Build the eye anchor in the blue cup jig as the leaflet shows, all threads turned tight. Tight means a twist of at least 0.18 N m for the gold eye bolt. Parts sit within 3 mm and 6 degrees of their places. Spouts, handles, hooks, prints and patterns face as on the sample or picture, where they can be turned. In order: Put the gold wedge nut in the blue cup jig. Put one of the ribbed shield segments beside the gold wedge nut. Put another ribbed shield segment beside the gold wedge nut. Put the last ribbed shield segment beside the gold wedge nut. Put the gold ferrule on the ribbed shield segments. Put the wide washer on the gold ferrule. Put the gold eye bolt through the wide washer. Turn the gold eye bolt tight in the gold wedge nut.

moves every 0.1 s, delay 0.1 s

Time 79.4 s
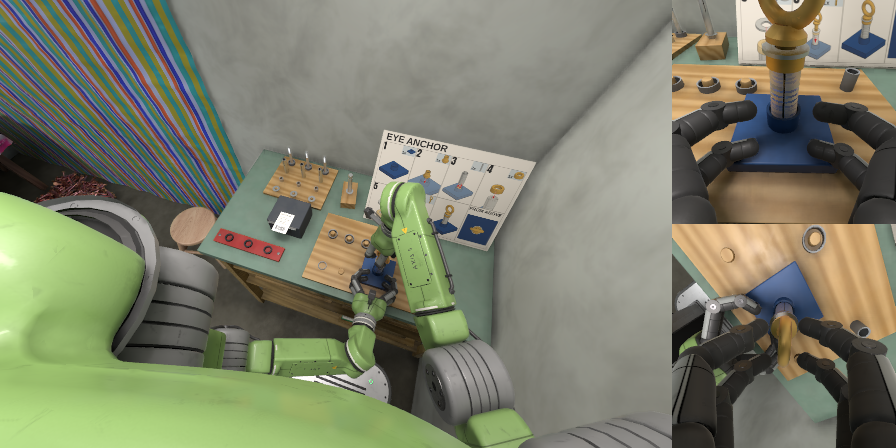C559 R533671325500600500576500565025t519479646i518521647m482520647r482480647e546614250 L531698320532528591594500467043t518530631i518471630m482471630r482529631e444643260

hold
R500500499500500500500
hold
hold
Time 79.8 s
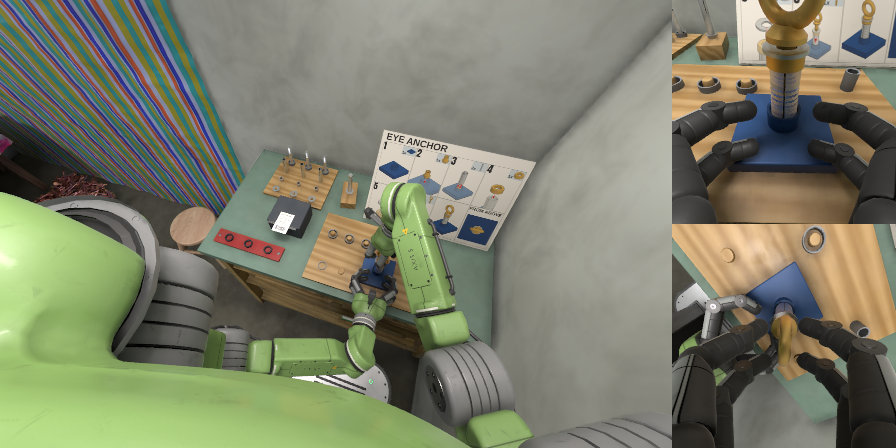C559 R533671325500600500576500565025t519479646i518521647m482520647r482480647e546614249 L531698320532528591594500467043t518530631i518471630m482471630r482529631e444643260

R500500500500501500500t500502501i500497500m500497500r500503500
R500500500500502500500t500507501i500494500m500495500r500505500
R500500499500503500500t500510500m500495500r500505500
R500499499500506500500t500506500i500494500m500495500r500506500
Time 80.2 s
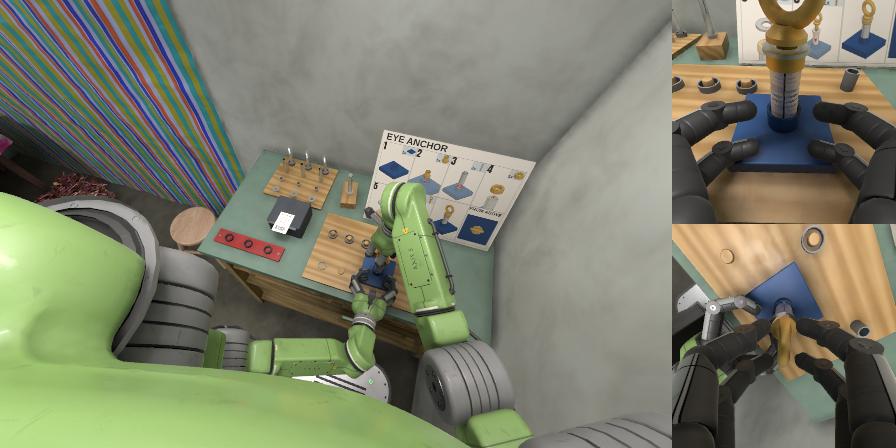C559 R533671325500600500577500564015t519485647i518516647m482516647r482483647e546614249 L531698320532528591594500467043t518530631i518471630m482471630r482529631e444643260

R500499499500519500500t500504500i500494500m500495500r500506500
R500499500500535500500t500502499i500497499m500498499r500503499
R500500500500549500500t500507497i500492496m500492496r500508496
R500500499500557500500t500512494i500486493m500485493r500514493
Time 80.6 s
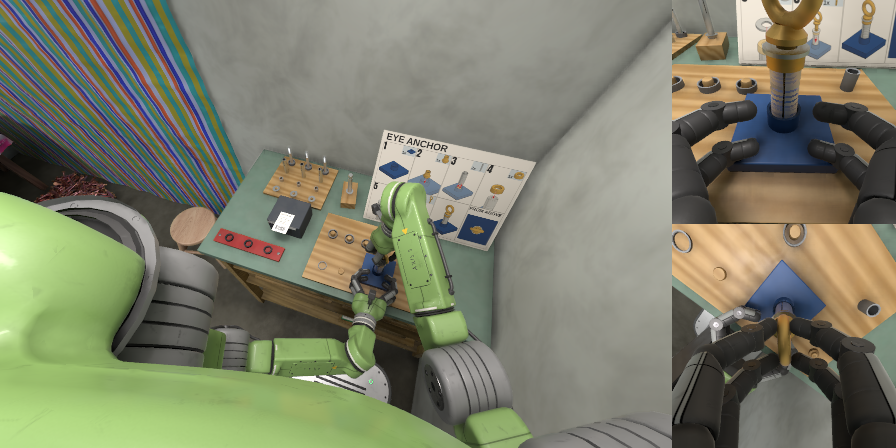C559 R533671325500600500597500525008t519488647i518512646m482513646r482489646e546616250 L531698320532528591594500467043t518530631i518471630m482471630r482529631e444643260

R500500500500561500500t500514494i500482491m500482492r500516492
R500500500500562500500i500482492
R500499500500562500500r500515493
R500500499500562500500i500482492
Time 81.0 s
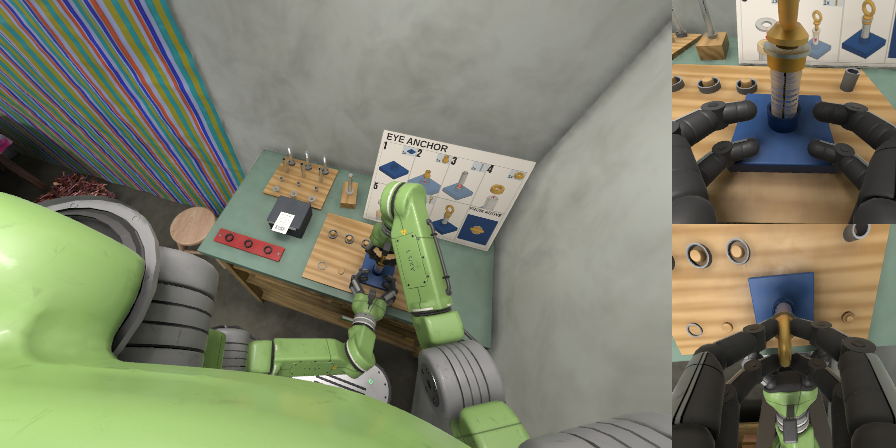C559 R533671325500600500581500442006t519490646i518512646m482511645r482490645e546620250 L531698320532528591594500467043t518530631i518471630m482471630r482529631e444643260

R500500499500562499500t500513494
R500500499500562500500
R500500499500561500500
R500500499500562500500
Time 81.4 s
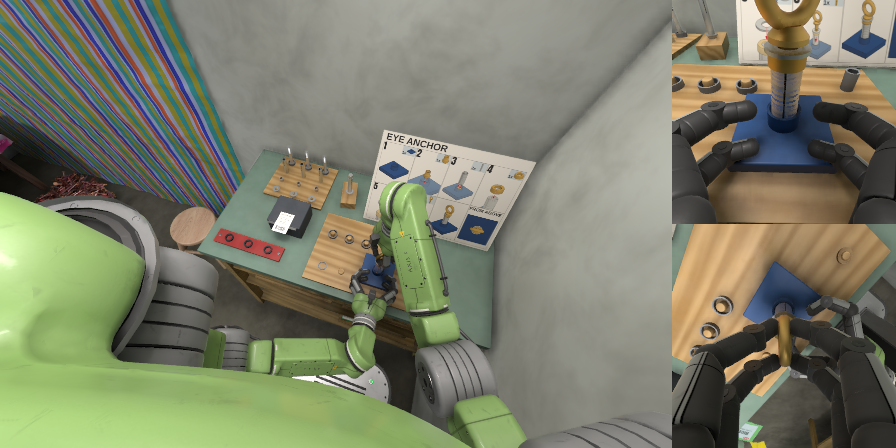C559 R533671325500600500508500400006t519490646i518511646m482511645r482490645e546624251 L531698320532528591594500467043t518530631i518471630m482471630r482529631e444643260

R500500500499562500500
R500500500499562500500
R500500500500561500500
R500500499500561500500
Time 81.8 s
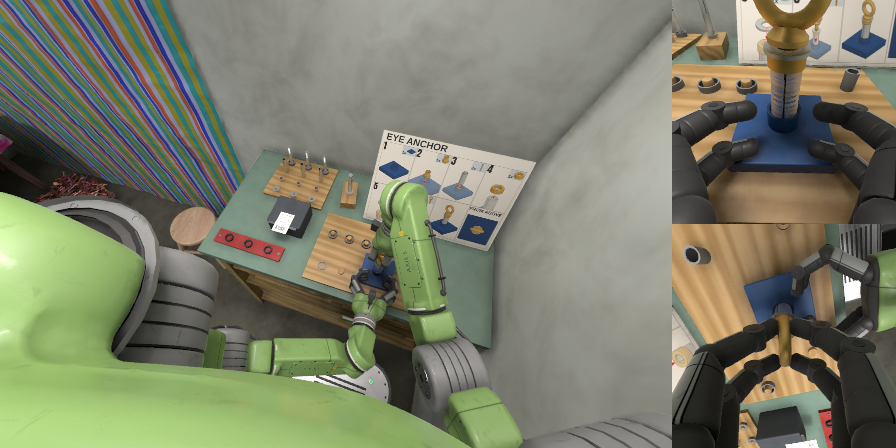C559 R533671325500600500428500430006t519490646i518512646m482511645r482490645e545628252 L531698320532528591594500467043t518530631i518471630m482471630r482529631e444643260

R500500499500562500500
R500500499500562500500 Lm500499501
R500500499499562500500
R500500499499562500500e500504501
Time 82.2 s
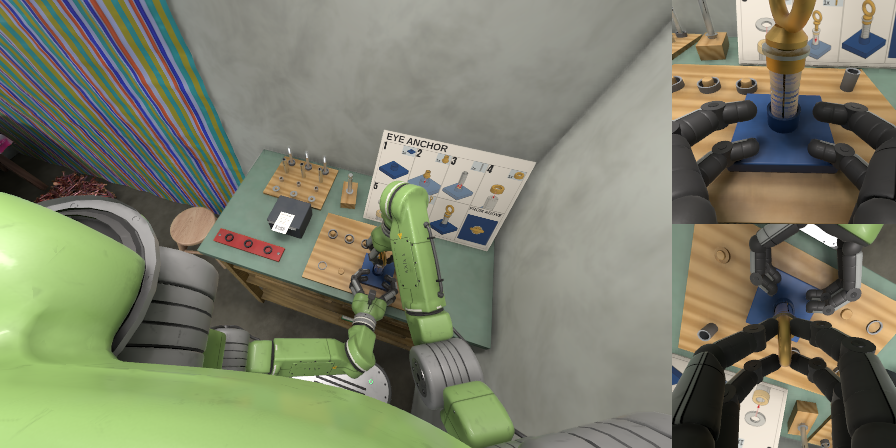C559 R533672325500600500400500500006t519490646i518512646m482511645r482490645e545631253 L531698320532528591594500467043t518530631i518471630m482471631r482529631e444643260

R500500499500561500500
R500500499500561500500e500501500
R500500499500562500500e500500500
R500500499500562500500e500499500 Lr500500501
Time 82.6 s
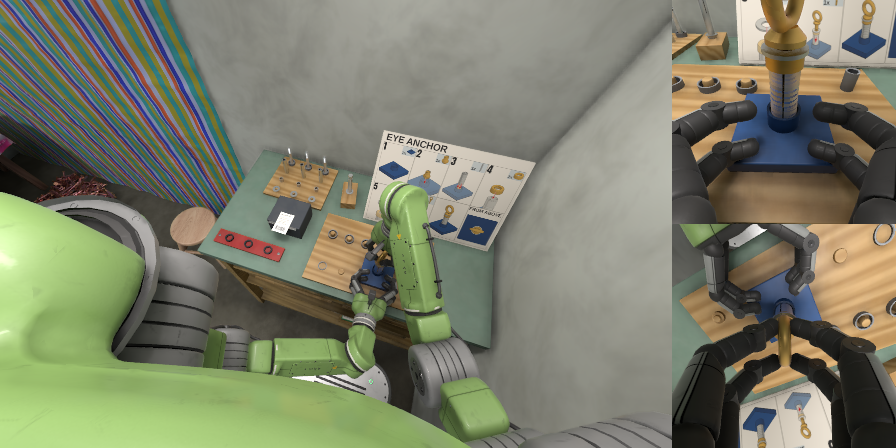C559 R533672325500600500444500583006t519490646i518512646m482511645r482490645e545634253 L531698320532528591594500467043t518530631i518471630m482471631r482529631e444643260

R500500499500562500500e500501500
R500500500500562501500e500501501
R500500500500562500500
R500500499500561500500
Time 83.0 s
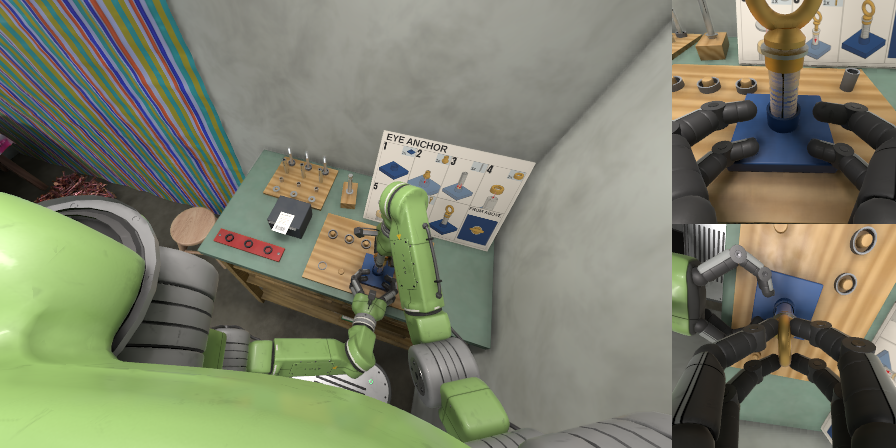C559 R533672325500600500517500598006t519490646i518512646m482511645r482490645e545634253 L531698320532528591594500467043t518530631i518471630m482471631r482529631e444643260

R500500499500558500500
R500500500500550500500
R500500500500532500500 Lr500501500
hold
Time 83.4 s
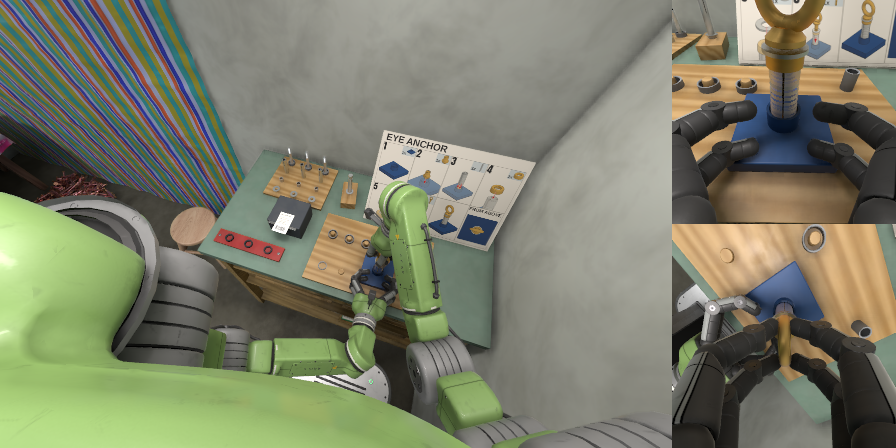C559 R533672325500600500580500559006t519490646i518512646m482511645r482490645e545636254 L531698320532528591594500467043t518530631i518471630m482471631r482529631e444643260

hold
hold
R500499499500499500500t500507497i500491496m500492497r500508497
R500499499500498500500t500499500i500499500m500499500r500501500
R500496500500495500500i500501500m500501500r500499500
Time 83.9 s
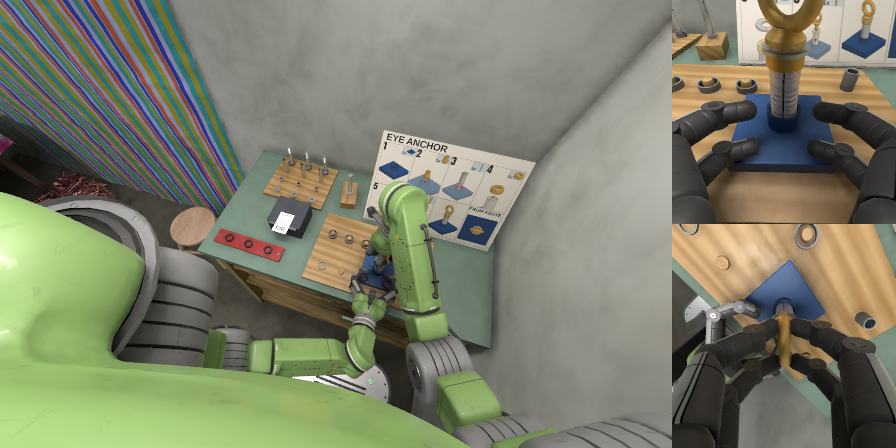C559 R533672325500600500583500556007t519489646i518512646m482512646r482489645e545637254 L531698320532528591594500467043t518530631i518471630m482471631r482529631e444643260

R500492500500489500500t500498500i500501500m500502500r500499500
R500487500501471500500t500498500i500502500m500502500r500498500
R500486499500452500500t500497500i500502500m500503500r500497500
R500489499500442500500t500493500i500506500m500506500r500493500e501477495 Lr500500499e500501500
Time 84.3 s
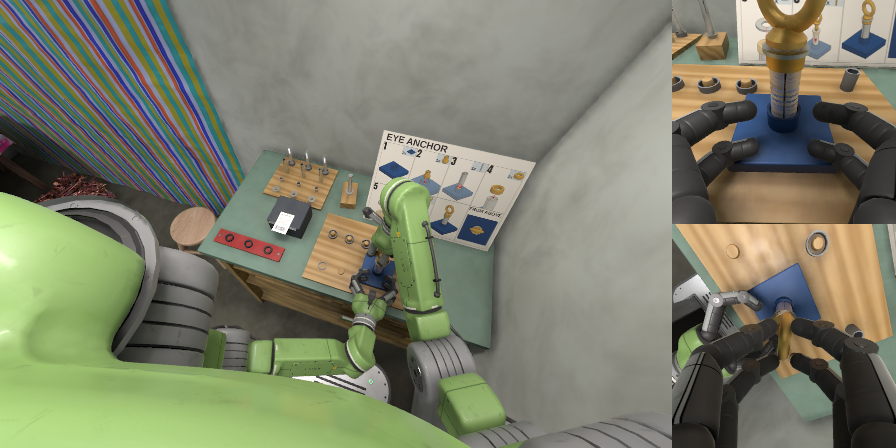C559 R533668325500600501564499577011t519487646i518514646m482514646r482487646e545634254 L531698320532528591594500467043t518530631i518471630m482471631r482529631e444643260

R501493499500441500500e501475493 Le500502500
R500497499500441500500t500495500m500504501r500495501
R500499500500440500500r500497501
R500500500500440500500i500501500m500502501
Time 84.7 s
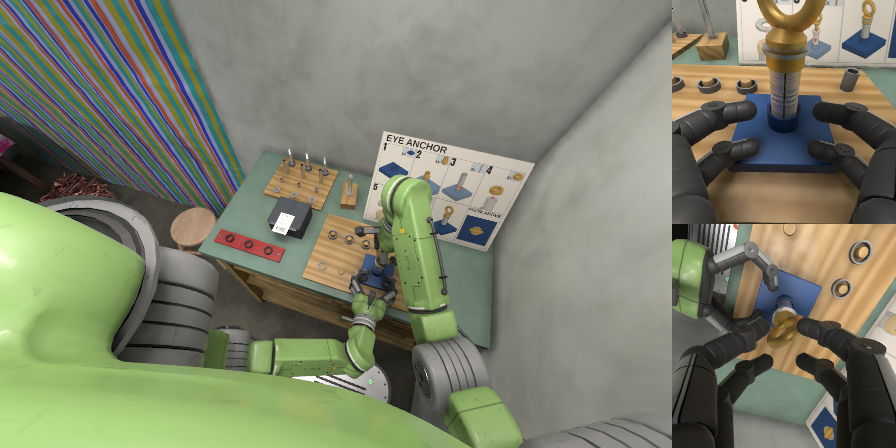C559 R533667325500600500474500597024t519480646i518520646m482519646r482481646e545626253 L531699320532528591594500467043t518530631i518471630m482471631r482529630e444644260

R500500500500440500500m500501500
R500500499500440500500 Lr500501501
R500499499500441500500
R500499499500441500500 Lm500499500
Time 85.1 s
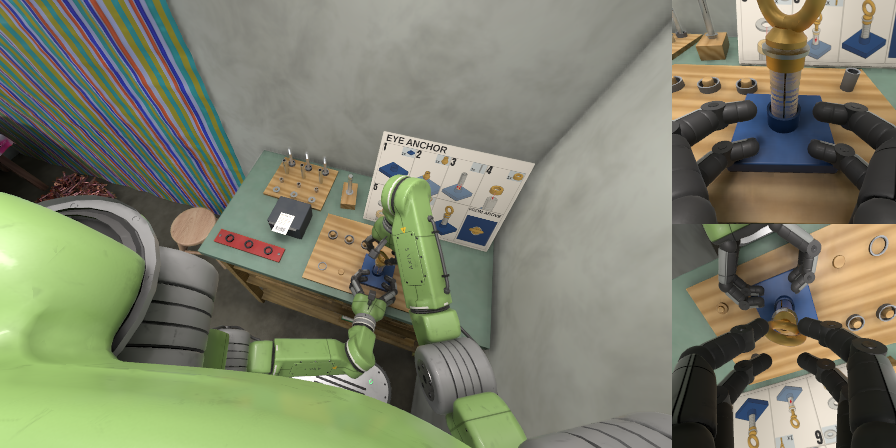C559 R533667325500600500411500545024t519480646i518520646m482520646r482480647e545622252 L531699320532528591594500467043t518530631i518471630m482471631r482529630e444644260

R500500500500440500500
R500500500500440500500 Lr500500501
R500499500500440500500
R500499499500441500500
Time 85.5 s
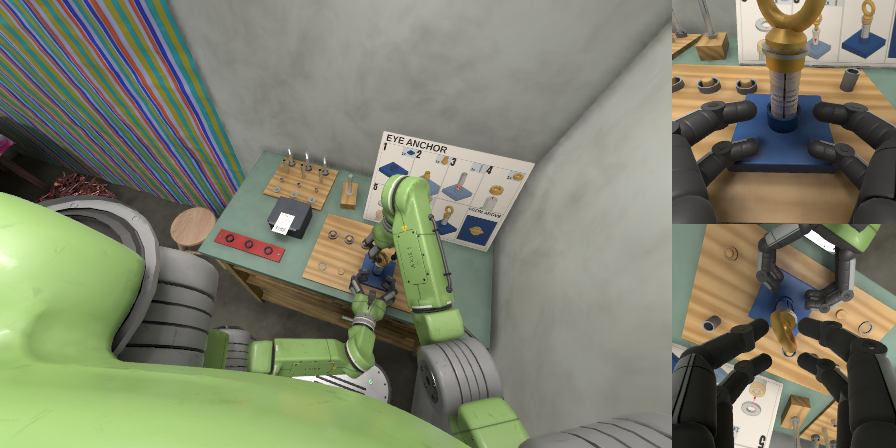C559 R533667325500600499407500463024t519480646i518520646m482520646r482480647e546618251 L531699320532528591594500467043t518530631i518471630m482471630r482529631e444644260

R499499499500441501500
R500500499500440500500 Lm500500501
R500500499501440500500 Lm500500501
R500500500501440500500e500498499
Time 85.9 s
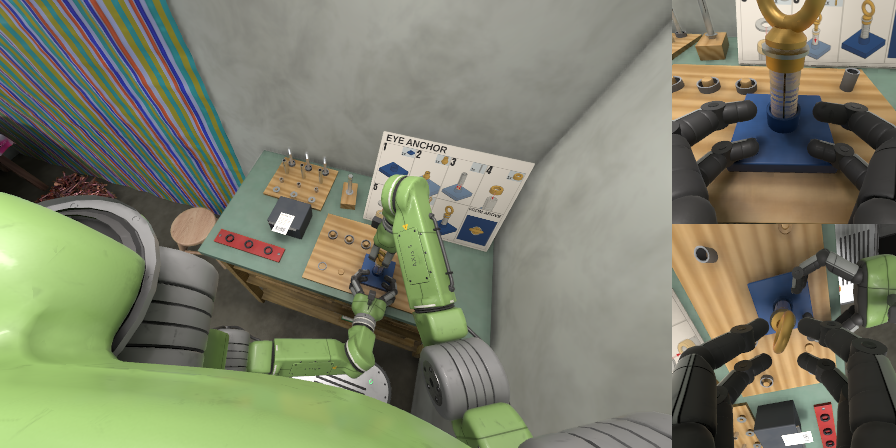C559 R533667325500600499467499406024t519480646i518520646m482520646r482480647e546615250 L531699320532528591594500467043t518530631i518471630m482471631r482529631e444644260

R500500500500441500500
R500500499500441500500e500502501 Lm500500499
R500499499500440500500 Lr500501500
R500499499500440500500e500502500 Le506494500
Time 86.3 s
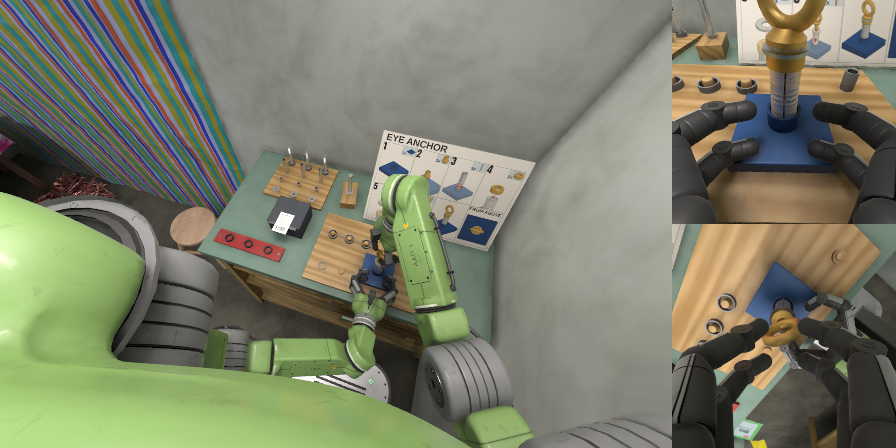C559 R533666325500600500539499408024t519480646i518520646m482520646r482480647e546613250 L531698320532528591594500467043t518530631i518471630m482471631r482529631e444643260

R500499500500440500500 Le507492500
R500500500500440500500e500502500 Le507492501
R500500499500441500500e500503499 Lm500500501e507492500
R500501499500441500500 Le507492500
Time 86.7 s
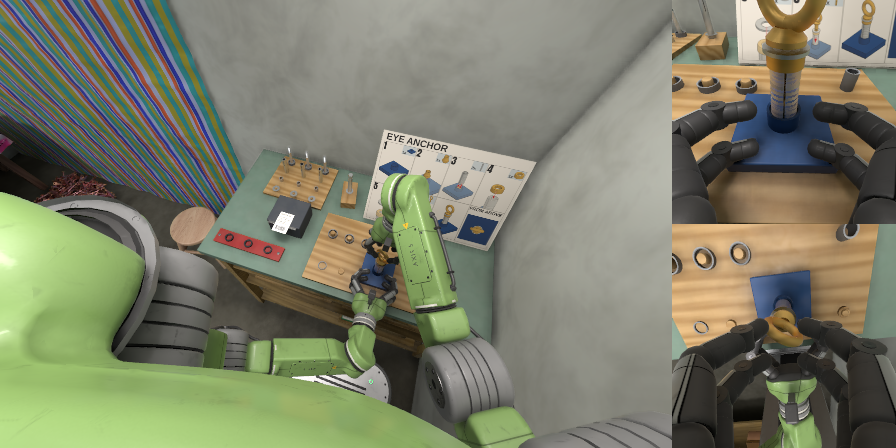C559 R533666325501600500598499478024t519480646i518520646m482520646r482480647e546614250 L531697320532528591594500467043t518530631i518471630m482471630r482529631e443644260

R500505499500441500500 Le507492500
R500512500500443500500 Le507492500
R500517499500449500500 Le507492500
R500513499500468501500
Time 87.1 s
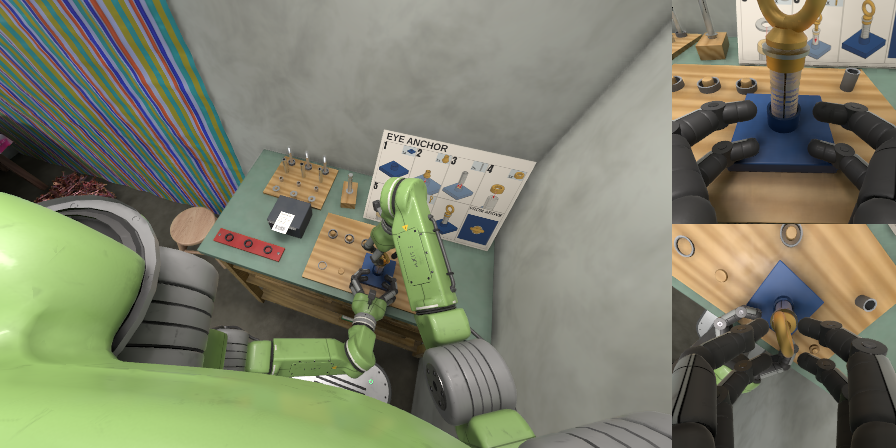C559 R533670325501600500584499554024t519480646i518520646m482520646r482480647e546612250 L531697320532528591594500467043t518530631i518471630m482471631r482529631e443644260

hold
R501500500
hold
Rt500502500i500498500m500498500r500503500
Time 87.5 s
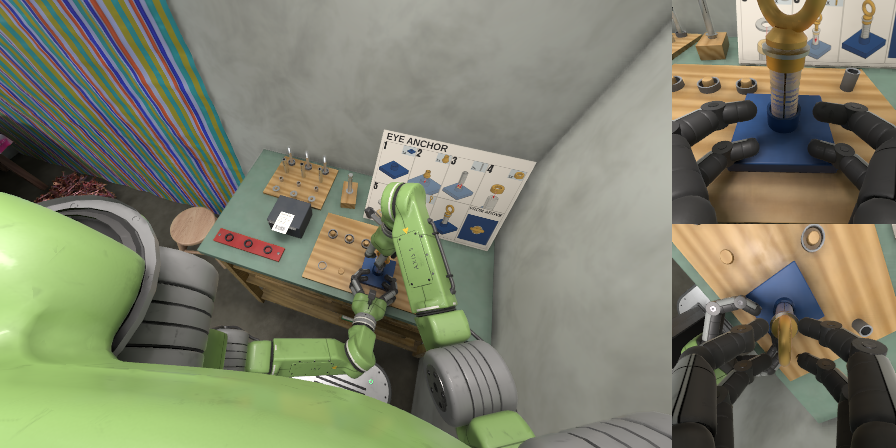C559 R533671325500600500578500563024t519480646i518520646m482520646r482480647e546613249 L531697320532528591594500467043t518530631i518471630m482471631r482529631e443644260

Rt500508500i500492500m500492500r500505500
R500500500500502500500t500507500i500494500m500490500
R500500500500503500500m500495500r500505500e500506500 Le501500500
R500499499500506500500t500504500i500495500m500496500r500505500e500507500
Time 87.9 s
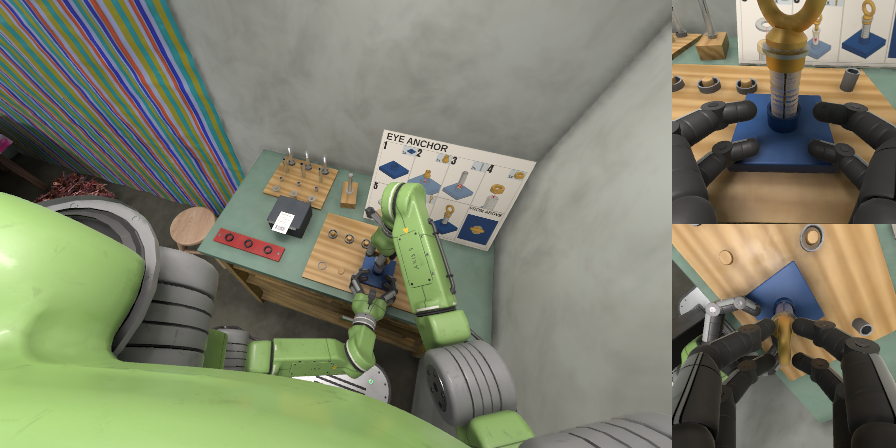C559 R533671325500600500579500561012t519487646i518514646m482513647r482485647e546613249 L531697320532528591594500467043t518530631i518471630m482471631r482529631e443644260

R500499499500519500500t500501500i500499500m500499500r500502500
R500500499500535500500t500505498i500493497m500492497r500507497
R500500500500549499500t500509496i500487494m500484493r500513494
R500500500500557499500t500513493i500482491m500480490r500517491
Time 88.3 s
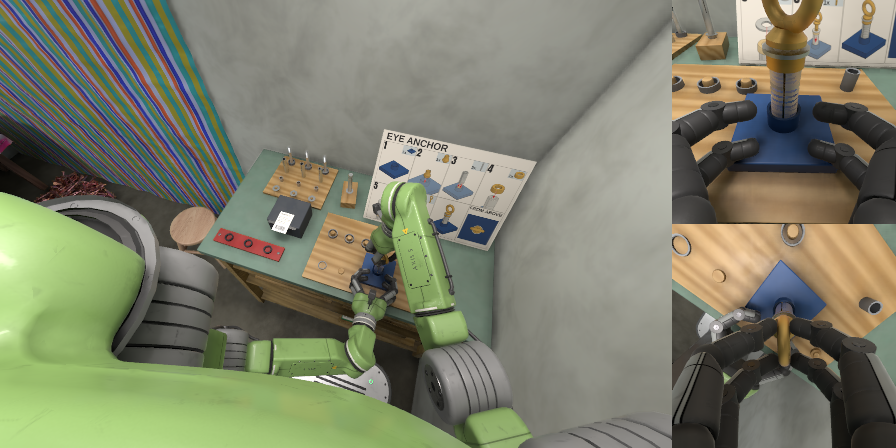C559 R533671325500600500598500522007t519488646i518512646m482511646r482488646e546616250 L531697320532528591594500467043t518530631i518471630m482471631r482529631e443644260

R500500500500561500500t500512494i500483492m500481491
R500500499500561500500
R500500499500562500500r500516493
R500500499500561500500
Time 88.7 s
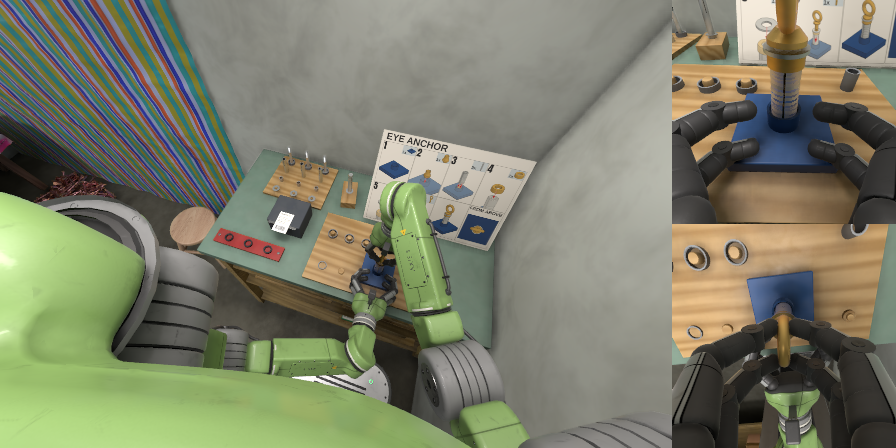C559 R533671325500600500580499440006t519489645i518511645m482510646r482489645e546620250 L531697320532528591594500467043t518530631i518471630m482471631r482529631e443644260

R500500500500561500500
R500500500500561500500e500505502 Lr500500501
R500500500500562500500 Lr500500501
R500500499500562500500 Lr500500501
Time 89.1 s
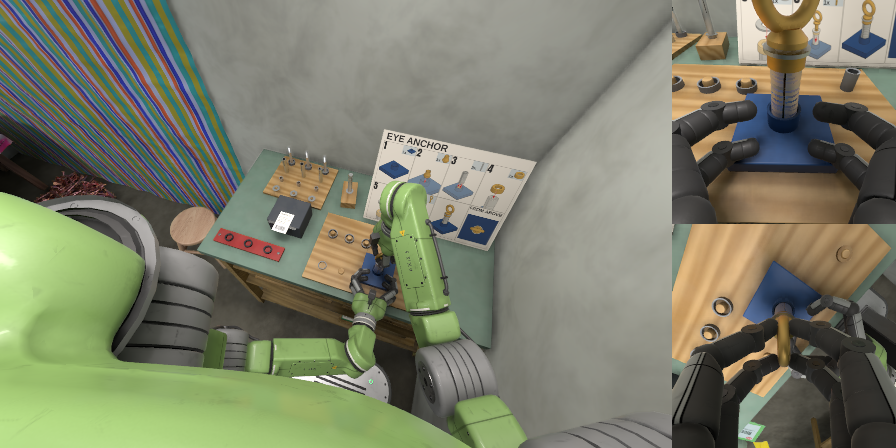C559 R533671325500600500516500401006t519489645i518511645m482510646r482489645e546623251 L531697320532528591594500467043t518530631i518471630m482471631r482529631e443644260

R500500499500561500500 Lr500500499
R501500499500561500500 Lr500500499
R501500500499561500500
R500500500499562500500
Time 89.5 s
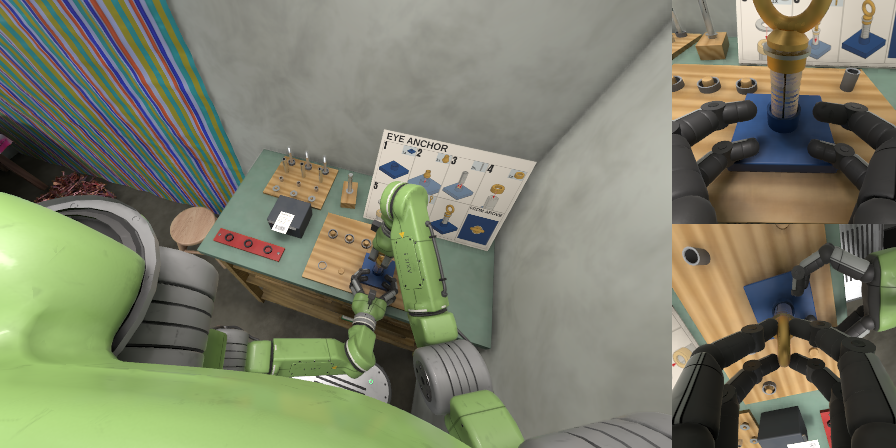C559 R533672325499600500435500424006t519489645i518511645m482510646r482489645e546627251 L531697320532528591594500467043t518530631i518471630m482471631r482529630e443644260

R500500499499562500500
R500500499500561500500
R500500499500561500500 Lr500500501
R500500499500561500500
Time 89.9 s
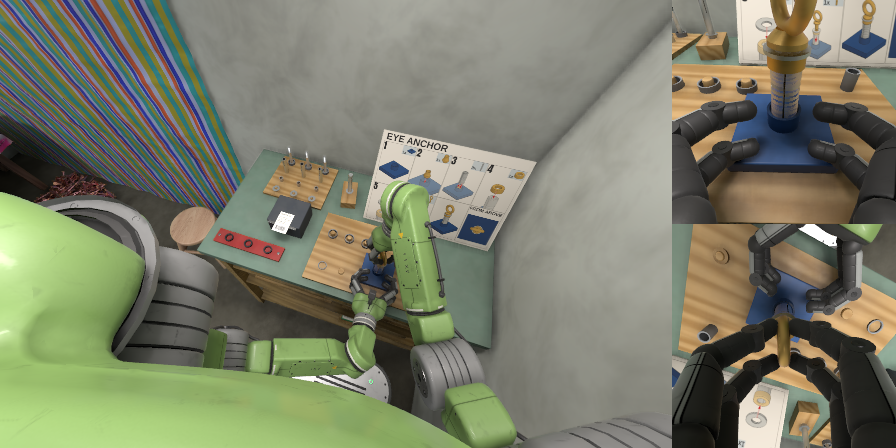C559 R533672325499600500401499511006t519489645i518511645m482510646r482489645e545632253 L531697320532528591594500467043t518530631i518471630m482471630r482529630e443644260

R500500499499562500500 Lm500499501
R500500499499561500500e500502502
R500500499500561500500e500499500
R500500499500561500500
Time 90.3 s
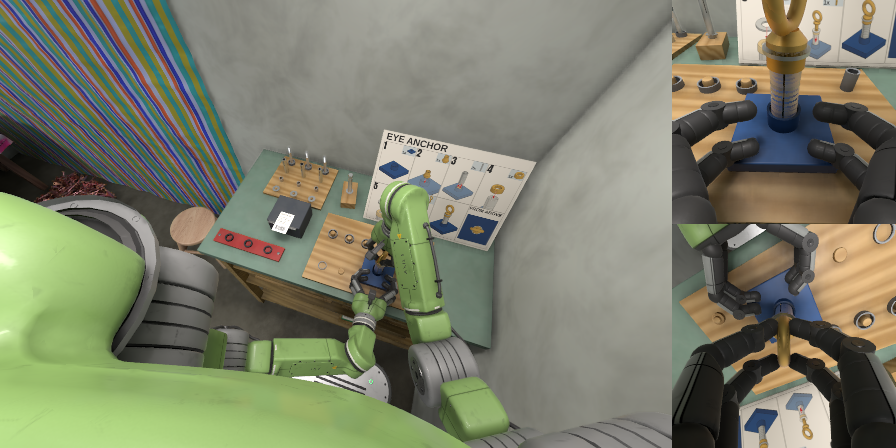C559 R533672325500600500436500577006t519489645i518511645m482510646r482489645e545634253 L531698320532528591594500467043t518530631i518471630m482471631r482529631e443644260

R500500499500562500500e500500500 Le500501500
R500500499500562500500
R500500499500561500500
R500500500500561500500
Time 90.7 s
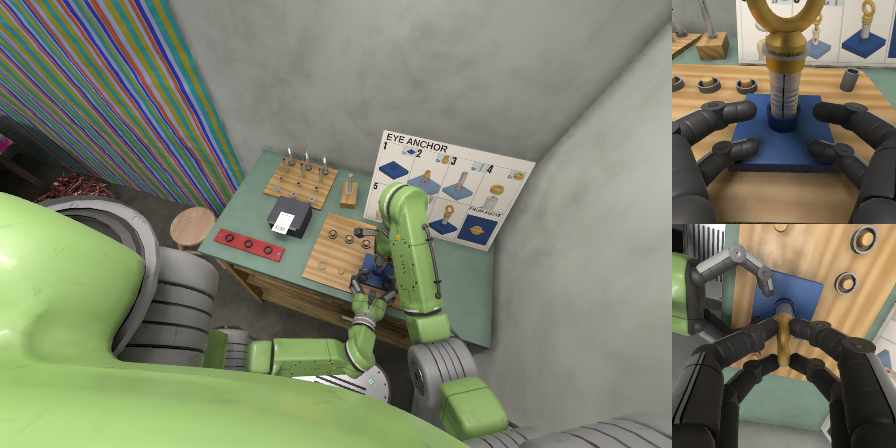C559 R533672325500600500528499596006t519489645i518511645m482510646r482489645e545635253 L531698320532528591594500467043t518530631i518471630m482471631r482529631e443644260

R500500500500557501500
R500500499500551500500
R500500499500532500500
hold
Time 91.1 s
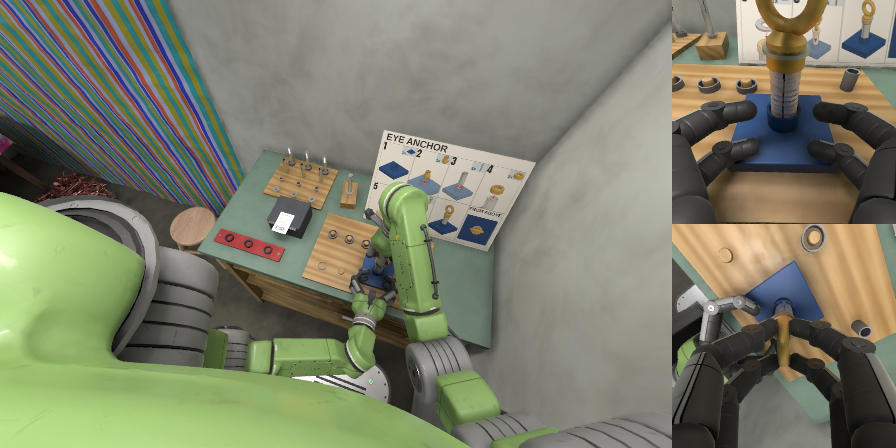C559 R533672325500600500582500557006t519489645i518511645m482510646r482489645e545637254 L531698320532528591594500467043t518530631i518471630m482471631r482529631e443644260

hold
Lm500499500
Rt500509496i500488495m500486494r500512495
Rt500503499i500496499m500495499r500504499
R500499499500498500500t500499500i500501500m500501500r500499500
R500496499500495500500t500499500i500501500m500501500r500499500
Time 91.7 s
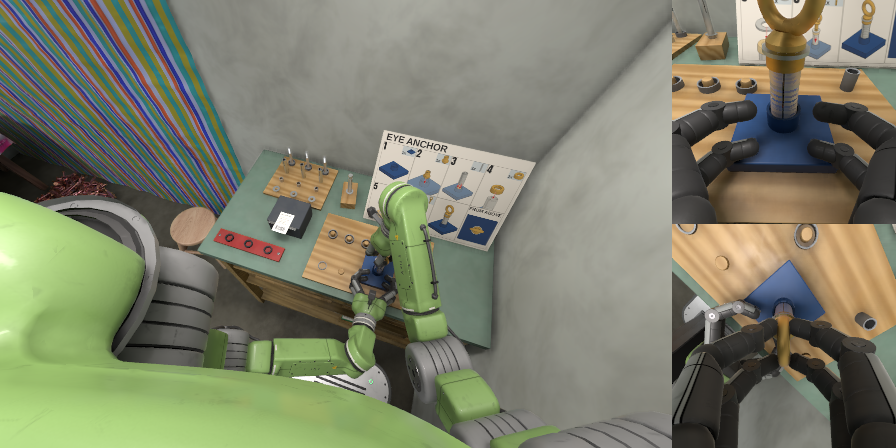C559 R533672325500600500583500556008t519488646i518512646m482511646r482488646e545637254 L531698320532528591594500467043t518530631i518471630m482471631r482529631e443644260

R500492500500489500500t500498500i500502500m500502500r500498500
R500487500500471500500t500498500i500502500m500502500 Lr500501499
R500486500500452500500t500494500i500505500m500507500r500494500e500482498 Le500501500
R500489499500442500500t500494500i500505500m500507500e501477494 Le500502500
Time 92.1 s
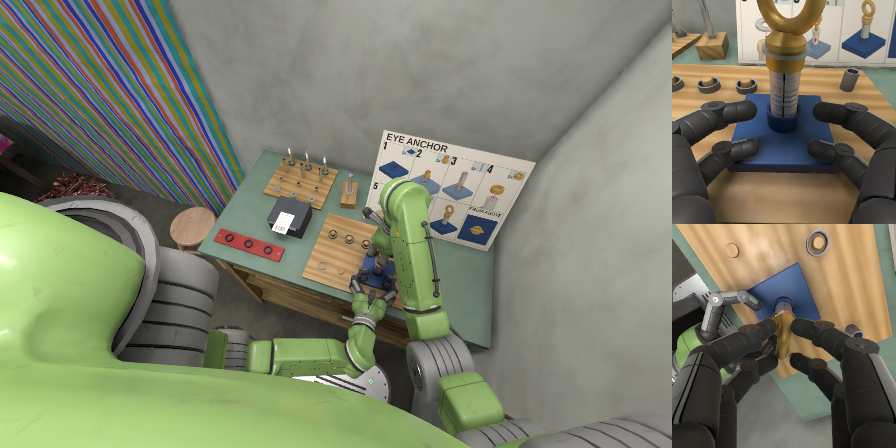C559 R533668325500600500555500583014t519485646i518515646m482514646r482485646e545633254 L531698320532528591594500467043t518530631i518471630m482471630r482529630e443644260

R500493499500440500500i500505500
R500497499500441500500t500497501r500497501e501481494 Lr500500501e500502500
R500499500500441500500 Lm500500501
R500500499500441501500m500501500
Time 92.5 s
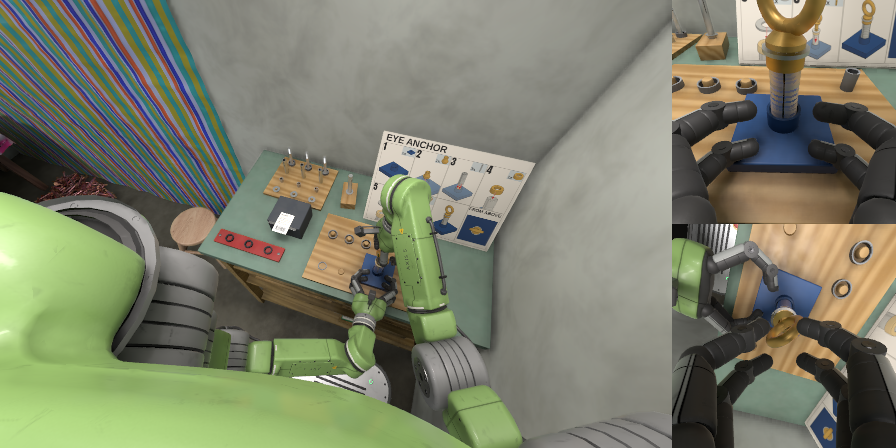C559 R533667325500600500485500599023t519480646i518519646m482519646r482481646e545627253 L531698320532528591594500467043t518530631i518471630m482471630r482529630e443645260

R500500499500440501500i500501501
R500499500500440500500
R500499500501440500500
R500500500501441500500e500488497 Le500501500
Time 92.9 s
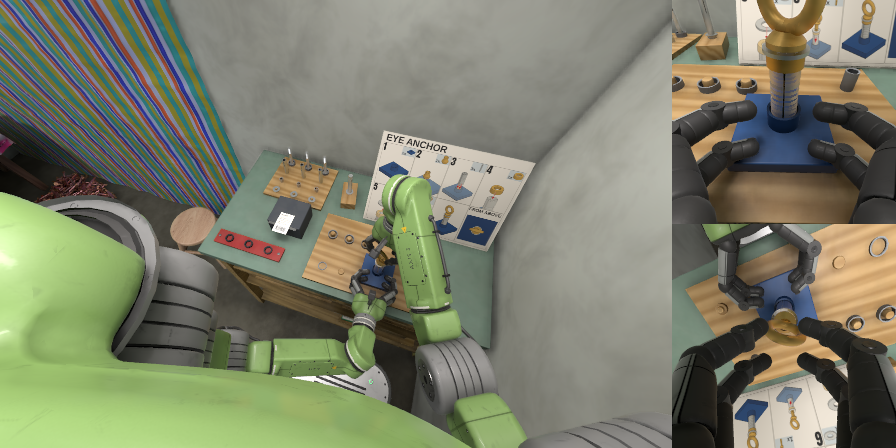C559 R533667325500600500415500553025t519479647i518521647m482520646r482480647e546623252 L531698320532528591594500467043t518530631i518471630m482471631r482529631e443645260

R500500499500441500500
R500499499500440500500
R500500499500440500500
R500500499500440500500
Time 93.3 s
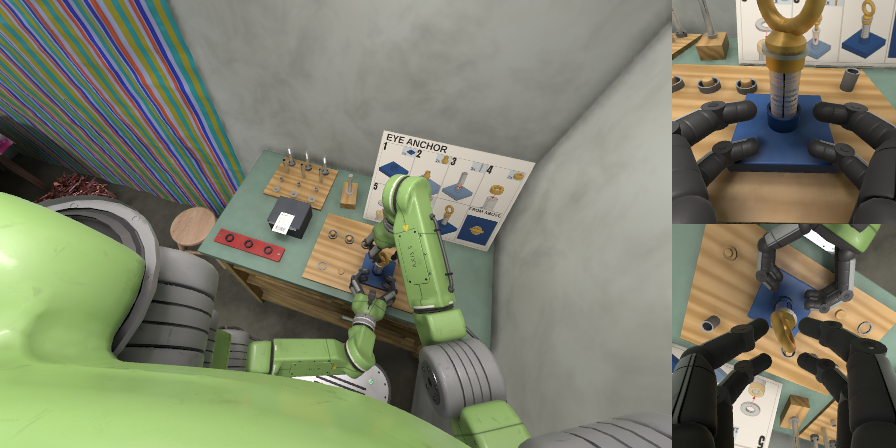C559 R533667325499600499408499462025t519479647i518521647m482520646r482480647e546617251 L531698320532528591594500467043t518530631i518471630m482471631r482529631e443645260

R499500499500441500500
R500499500501440500500e500498499
R500500500501440500500 Le503499500
R500500500500440500500e500500500
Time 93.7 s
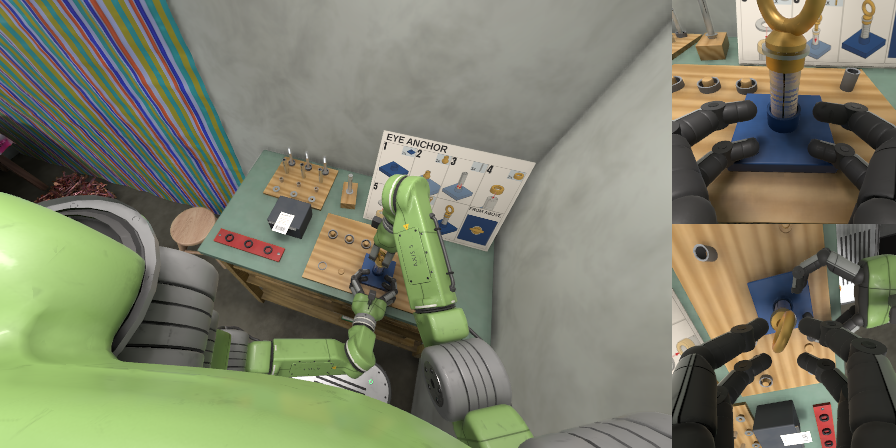C559 R533666325500600500467500406025t519479647i518521647m482520646r482480647e546614250 L531698320532528591594500467043t518530631i518471630m482471631r482529631e443645260

R500499499500440500500 Le504497500
R500499499500440500500e500502500 Le502497500
R500499499500441500500
R500500500500440500500e500502500
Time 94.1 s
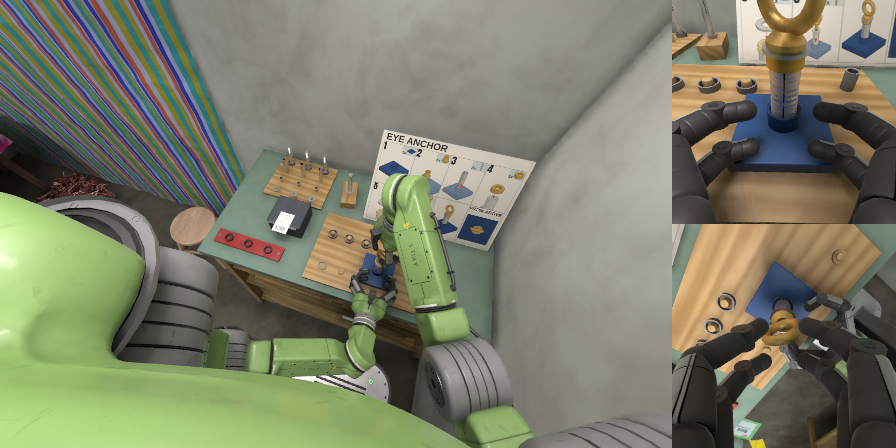C559 R533666325500600499549499413025t519479647i518521647m482520646r482480647e546614251 L531698320532528591594500467043t518530631i518471630m482471631r482529631e443645260

R500501499500440500500 Lm500499500
R500500500501441500500e500501499
R500500500501441500500e500502499 Le502498500
R500502499500440500500
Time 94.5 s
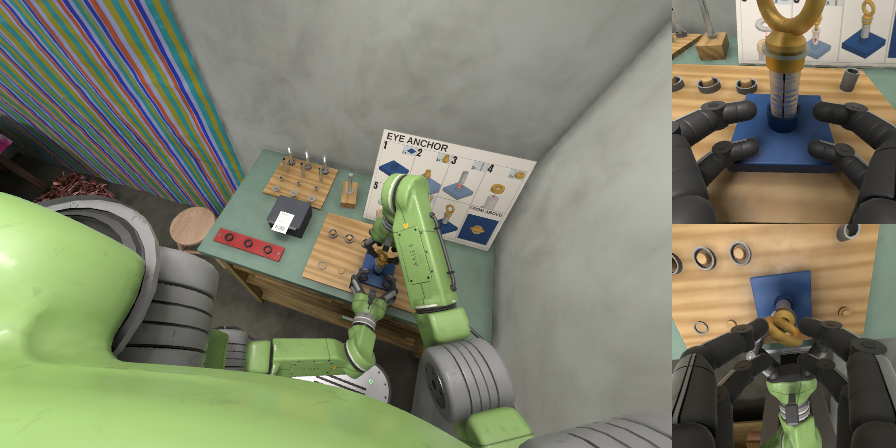C559 R533666325501600500598499479025t519479647i518521647m482520646r482480647e546614250 L531697320532528591594500467043t518530631i518471630m482471631r482529631e443644260

R500504499500440500500
R500512499500443500500
R500517500500450500500
R500516500500469500500 Lr500500501
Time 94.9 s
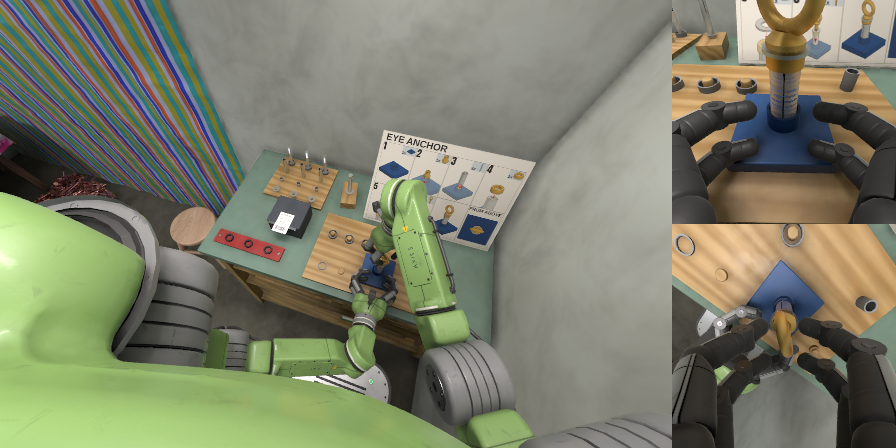C559 R533671325501600500584499555025t519479647i518521647m482520646r482480647e546613250 L531698320532528591594500467043t518530631i518471630m482470630r482529631e443644260

R500510499500487500500
R501505499
Lm500501500
hold
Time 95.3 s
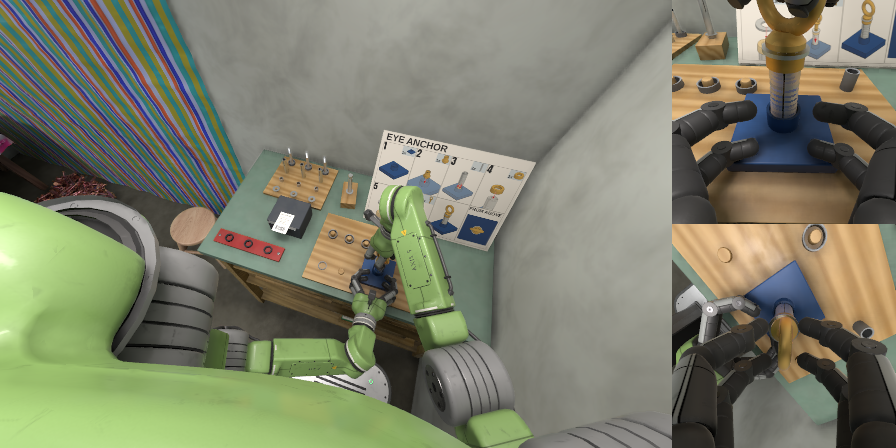C559 R533674325501600500577499564025t519479647i518521647m482520646r482480647e546614249 L531698320532528591594500467043t518530631i518471630m482470631r482529631e443644260

hold
R500499500500501500500t500506500i500494500m500495500r500505500
R500499500500502500500
R500500499500503500500t500506500i500494500r500505500
R500500499500506500500t500506500i500494500m500495500r500505500
R500500499500519500500t500506500i500494500m500495500r500505500 Lr500500499
